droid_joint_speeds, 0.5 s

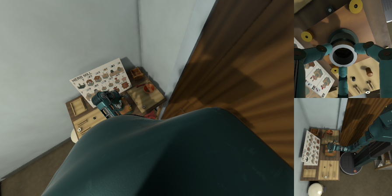R joints -8 10 107 -37 -96 -125, 462 -12 952, 1 -1 -100, -53 85 -2, 46, tips 0 -31 151, 27 16 151, -28 16 151. Torso joints 787. Base. Camera 83 -34 1662, 38 -25 -89, -55 -84 0

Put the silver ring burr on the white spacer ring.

[0.00, 0.00, 0.00, 0.00, 0.00, 0.00, 0.63, 0.000, -0.045, 0.013, 0.056, 0.031, 0.024, -0.058, 0.033, 0.025, 0.000, 0.000, 0.000, 0.000]
